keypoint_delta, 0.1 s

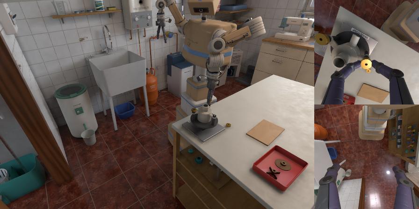R 20 314 1408, 0 100 0, 39 0 -92, 126, tips 0 -74 146, 0 74 147. L 279 541 853, 0 100 0, 44 0 90, 21, tips 0 18 146, 0 -19 146. Base. Camera 702, -3 55 84, 100 5 0

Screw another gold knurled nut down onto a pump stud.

R500500500 L501501501492501485505500512t500487495i500518493 B500500500
